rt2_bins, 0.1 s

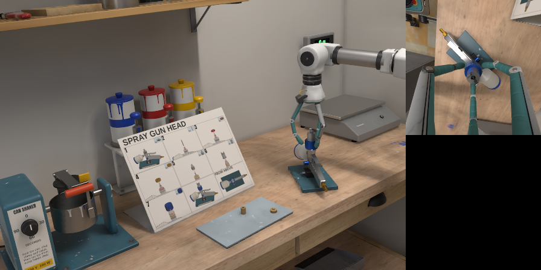R 648 -398 1024, 1 1 -100, 91 -40 1, 50, tips 0 -31 199, 27 16 200, -28 15 200. Base. Camera -165 798 1569, 71 -62 -33, -68 -73 -8

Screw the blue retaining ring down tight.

0 128 128 128 128 128 128 193 128 131 128 124 126 128 132 126 128 128 128 128
